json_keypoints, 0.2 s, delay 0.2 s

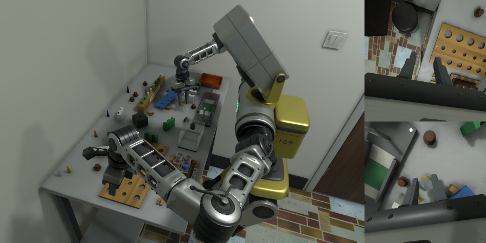R 358 -278 58, -14 16 -98, 76 65 0, 27. L 438 360 171, 21 0 -98, 0 -100 0, 37. Base. Camera 179 792 833, 13 -76 -64, -97 -22 6
{"right": {"points": [374.7, -297.1, 175.1, 340.4, -293.7, 57.8, 376.1, -262.9, 57.7]}, "left": {"points": [413.3, 359.5, 288.1, 438.2, 331.2, 170.6, 438.0, 388.6, 170.7]}, "base": [0.0, 0.0, 0.000]}

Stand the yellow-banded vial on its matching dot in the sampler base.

{"right": {"points": [367.8, -262.9, 243.1, 335.1, -258.2, 125.7, 367.9, -229.9, 125.7]}, "left": {"points": [413.2, 359.6, 288.1, 438.1, 331.3, 170.7, 437.9, 388.6, 170.8]}}
